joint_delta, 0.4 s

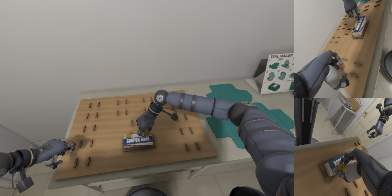R joints 61 32 -83 92 100 -67 -72, 425 -48 951, 0 0 -100, -53 85 0, 16, tips 14 30 124, 24 62 125, 6 60 125, -10 43 56, -22 42 51. L joints 68 96 -106 130 66 -24 0, 340 319 986, 0 0 -100, -77 64 0, 18, tips 17 -24 106, 17 -70 108, 7 -44 74, -10 -41 66, -21 -39 60. Torso joints 838. Base. Camera 130 -10 1549, 67 -9 -73, -13 -99 0

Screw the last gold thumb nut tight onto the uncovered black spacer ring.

R469584489636296692921485t506521493i498488496m500492496r500500500l500500500 L499499499498501502499501t499500500i500500500m500500500r500500500l500500500 B500500500
